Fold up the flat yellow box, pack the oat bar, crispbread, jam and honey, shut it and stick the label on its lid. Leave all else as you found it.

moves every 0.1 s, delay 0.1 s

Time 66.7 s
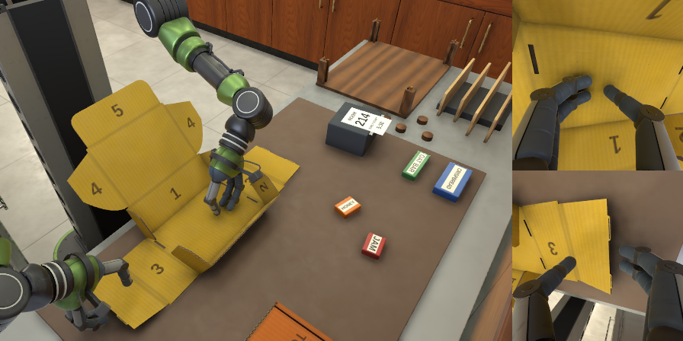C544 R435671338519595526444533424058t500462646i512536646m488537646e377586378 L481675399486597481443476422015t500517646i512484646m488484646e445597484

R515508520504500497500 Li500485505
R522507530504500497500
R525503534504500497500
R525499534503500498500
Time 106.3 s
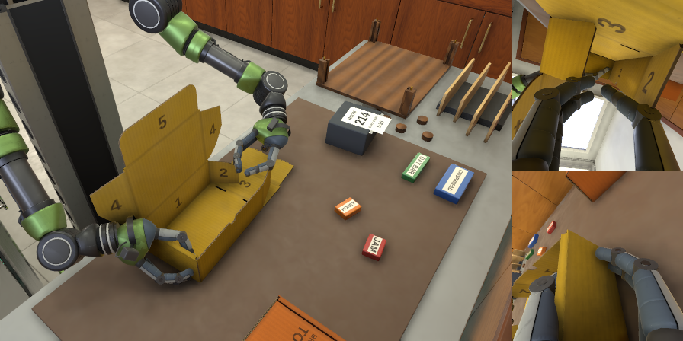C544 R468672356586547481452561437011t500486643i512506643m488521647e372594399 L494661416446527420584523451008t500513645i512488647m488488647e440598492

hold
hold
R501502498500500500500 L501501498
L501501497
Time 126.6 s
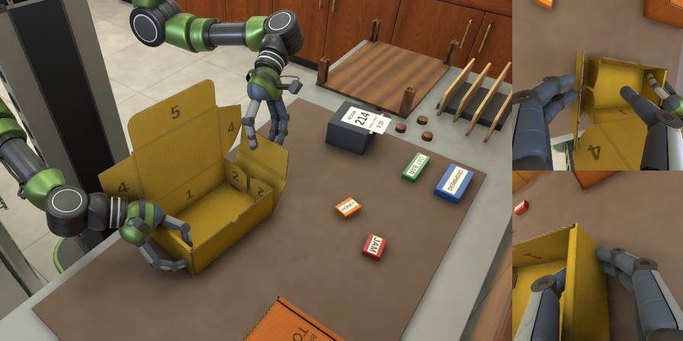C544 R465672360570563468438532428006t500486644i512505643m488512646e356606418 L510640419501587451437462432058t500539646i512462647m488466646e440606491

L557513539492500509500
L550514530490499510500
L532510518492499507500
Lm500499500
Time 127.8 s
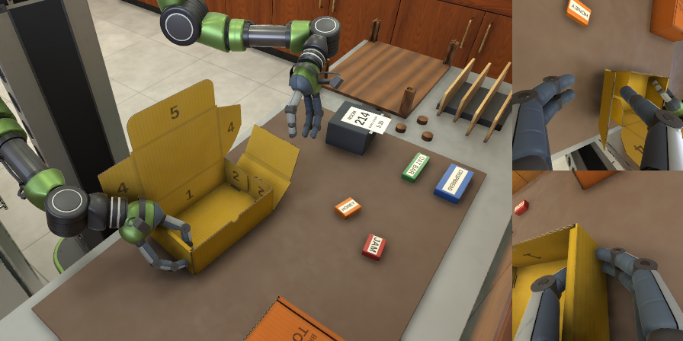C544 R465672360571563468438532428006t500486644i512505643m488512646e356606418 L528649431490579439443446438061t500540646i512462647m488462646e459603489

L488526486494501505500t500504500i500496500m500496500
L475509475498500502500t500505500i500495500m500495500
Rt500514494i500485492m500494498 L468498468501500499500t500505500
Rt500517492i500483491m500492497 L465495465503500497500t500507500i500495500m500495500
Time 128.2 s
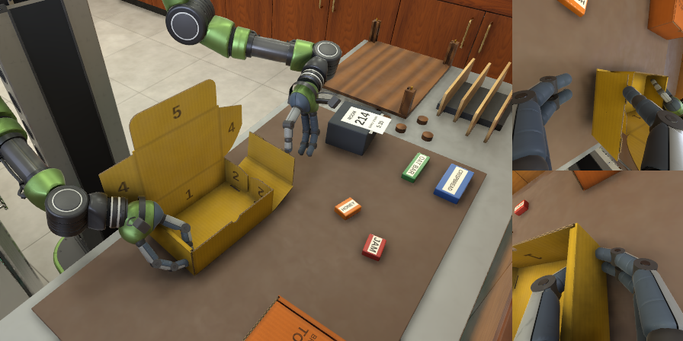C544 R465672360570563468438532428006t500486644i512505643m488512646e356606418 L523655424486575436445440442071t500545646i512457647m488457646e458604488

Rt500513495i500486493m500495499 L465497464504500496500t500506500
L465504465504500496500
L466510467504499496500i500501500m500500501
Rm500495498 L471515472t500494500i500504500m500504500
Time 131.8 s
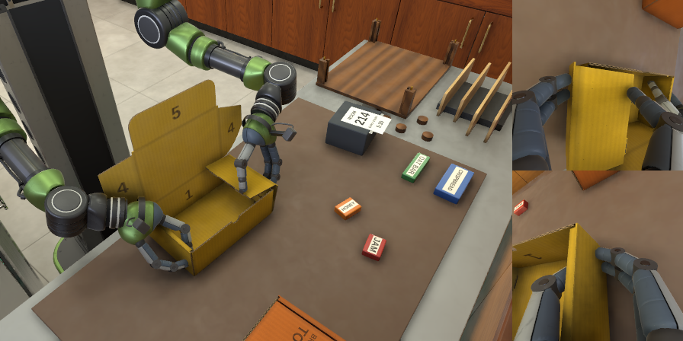C544 R465672360570563468438532428006t500486644i512505643m488511646e356606418 L502660402495581442440451437075t500549645i512458646m488456646e442606489

Rt500513494i500485492 L504497497t500488500i500508500m500509500
L505498495t500488500i500509500
L505499494t500486499i500511499m500512499
Rt500516493i500483491m500493498 L503500496499500501500t500480498i500516498m500517498
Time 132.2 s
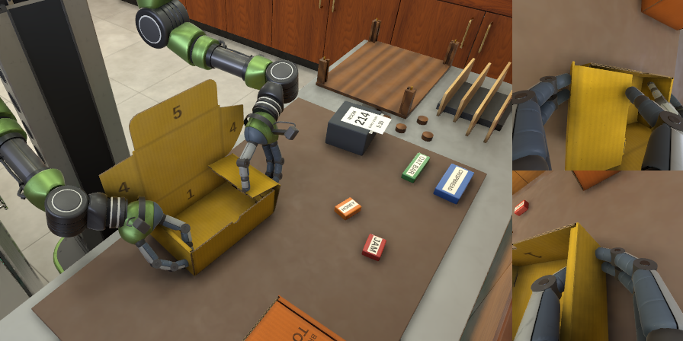C544 R465672360570563468438532428006t500486644i512505643m488512646e356606418 L503659401496581442440452437072t500546645i512458647m488456647e444606488

Rt500518491i500482490m500492497 L500501497t500480497i500516498m500517498
Rt500514494i500485492m500496498 L498502499499500502500t500493499i500505499m500506499
L497502500t500502501i500498501m500499501
Rt500515493i500484491m500495498 L496502500499500502500t500506502i500494501m500497501
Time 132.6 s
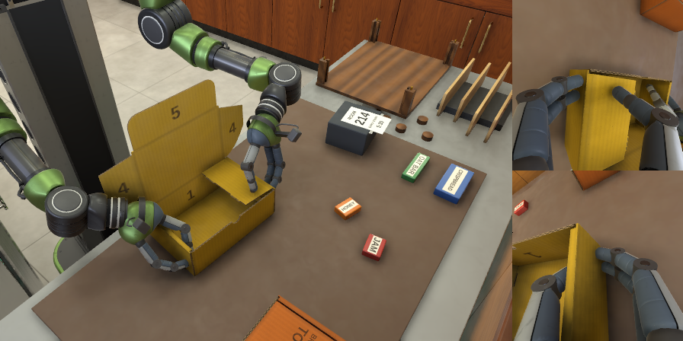C544 R465672360570563468438532428006t500486644i512505643m488512646e356606418 L504659400495581441440450437040t500528643i512473645m488469645e445606488

Rt500517492i500482490m500492497 L496502499t500508502i500492501m500496501
Rt500515493i500484491m500494498 L497502499t500508501i500492501m500496500
Rt500517492i500482490m500493497 Lt500506501
Rt500513494i500485492m500496499 Lt500505500m500498500
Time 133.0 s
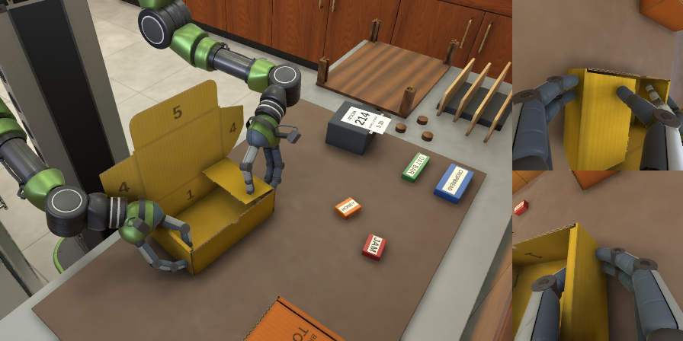C544 R465672360570563468438532428006t500486644i512505643m488512646e356606418 L503660400493580441441449437055t500537645i512465646m488463646e445606488

hold
Lt500502500m500499501
hold
hold
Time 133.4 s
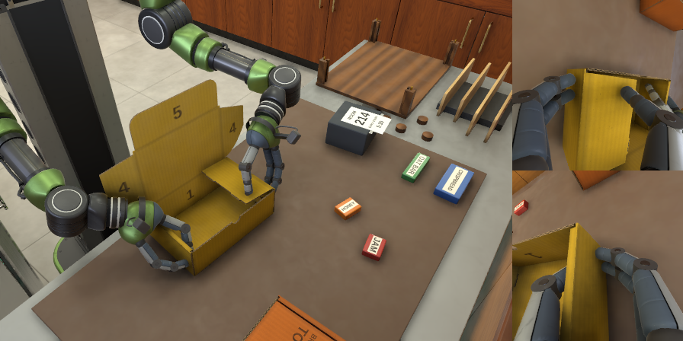C544 R465672360570563468438532428006t500486644i512505643m488512646e356606418 L503660400493580441441449437061t500540645i512463647m488461647e445606488

L496502499505500494500t500497500i500502500m500503500
L492505497511500489500t500489499i500508499m500508499
L489507496515500484500t500481496i500514497m500515497
L489507495516500483500t500488498i500509499m500510499
Rt500514493i500484491m500494498 L490508496513500484500t500496499i500505499m500507499
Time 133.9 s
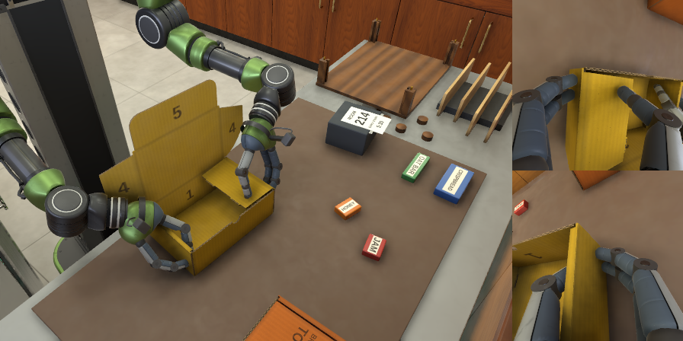C544 R465672360570563468438532428006t500486644i512506643m488512646e356606418 L501662399504587450436464432046t500529644i512467646m488464646e441606489

Rt500516492i500482490m500492497 L492509497509500487500t500503501i500505500
Rt500518491i500480489m500489496 L494510500505500490500t500503501i500507499m500507499
Rt500519491 L496511501502499493500t500500501i500508499
Ri500479488 L498510502499499494500t500498500i500509499
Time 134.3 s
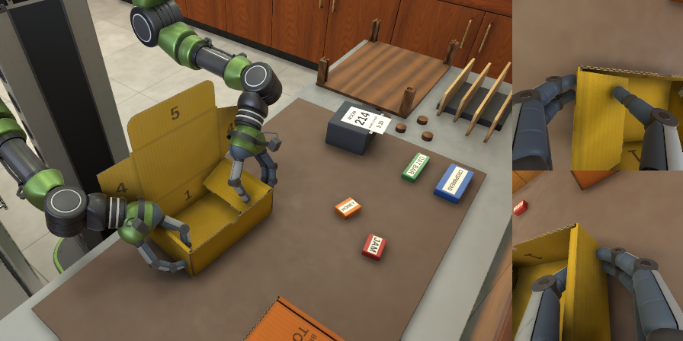C544 R465672360570563468438532428006t500486644i512506643m488512646e356606418 L500664399518590460432482429047t500529644i512466646m488465646e438606491

L499509502497499495500t500491498i500514498m500513499
L500508503496499496500t500490498i500515498m500514499
L501508503495499496500t500490498
L501509502494499497500t500492498i500513498m500512498
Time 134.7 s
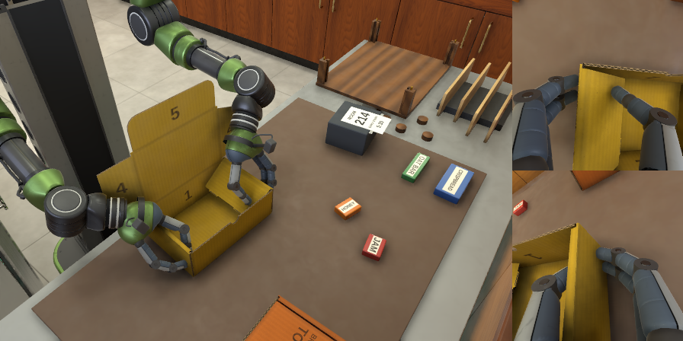C544 R465672360570563468438532428006t500487644i512506643m488512646e356606418 L501666400524587458432484429037t500525643i512471645m488469646e436606493

L501508502493499497500t500492498i500512498m500511498
L501508501492499497500t500489497i500515497m500514497
L501507501492499497500t500489497i500515497m500514498
L501508501491498497500t500489497i500515497m500514498
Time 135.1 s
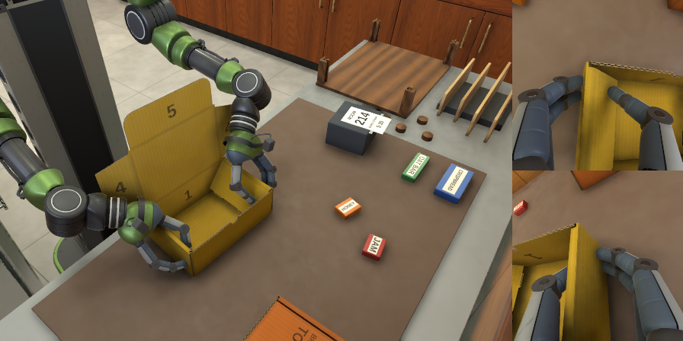C544 R465672360570563468438532428006t500487644i512506643m488512646e356606418 L502668400528583452432482429027t500519642i512476645m488474645e434606495

L501508501491498497500t500491497i500514497m500514497
L501507500490498497500t500492497m500513497
L500507500490498497500t500493497i500512497m500513497
L500507500489498497500t500493497
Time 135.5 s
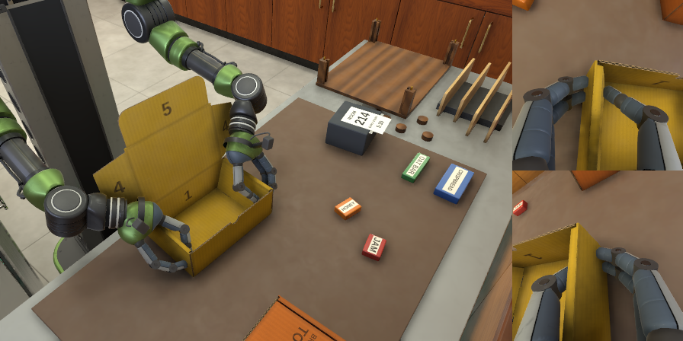C544 R465672360570563467438532429006t500487644i512506643m488512646e356606417 L503669401533577445433478429017t500514641i512482644m488479644e432606496

L500508500489498497500t500492497
L501509499488498497500t500491496i500510497m500512497
L501509499489497497500t500490496
L501509499
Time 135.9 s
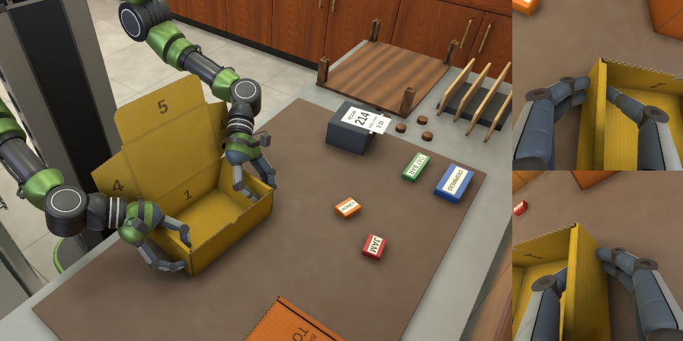C544 R464672360570563467438532428006t500487644i512506643m488512646e356606417 L503670401538568436433472431017t500515641i512484643m488480644e430606497

L501508499495498500500t500489496
L502506499496499501500
L503504500495499502500
L503502501494499503500
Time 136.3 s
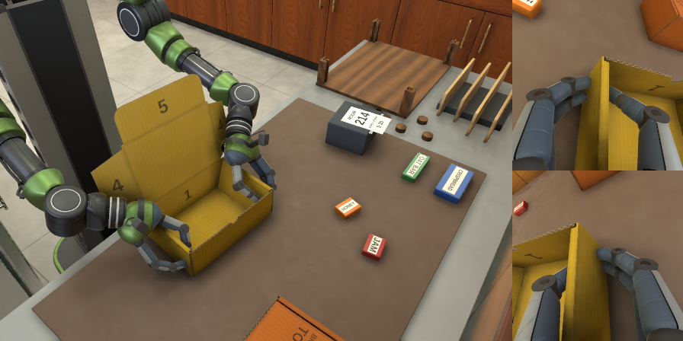C544 R464671360570563467438532428006t500487644i512506643m488512646e356606417 L504670401540563433434469432017t500516641i512485643m488480644e430606498

L504501502494499503500
L504501501495499502500t500485494i500511497m500515497
hold
hold
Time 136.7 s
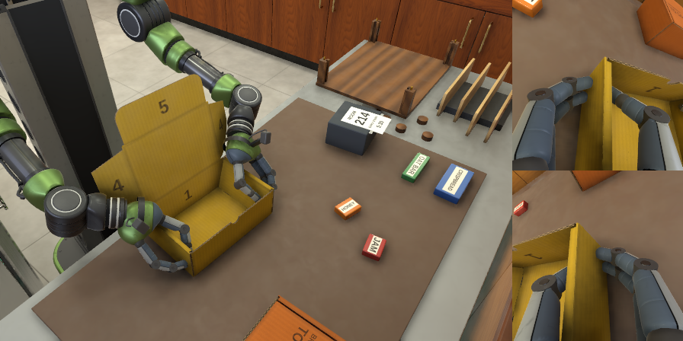C544 R465672360570563468438532428006t500486644i512506643m488512646e356606417 L504670402539560430435464433016t500517642i512486643m488481644e430606497

Lt500483494
hold
hold
hold
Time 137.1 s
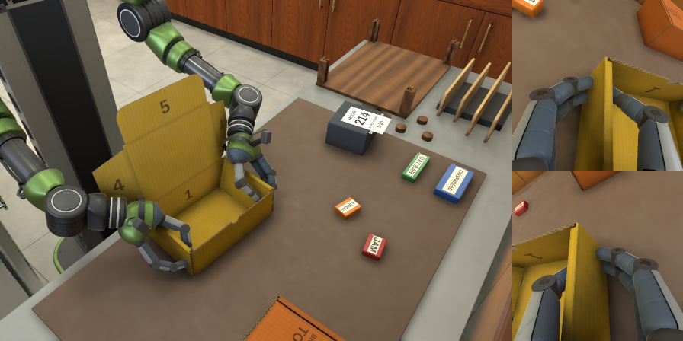C544 R465671360570563468438532428006t500486644i512506643m488512646e356606417 L504669402539560430435463433016t500517643i512487644m488481644e430606497

L502501501496499503500
L502502502493499505500
L503502503490498506500
L503501504490498507500
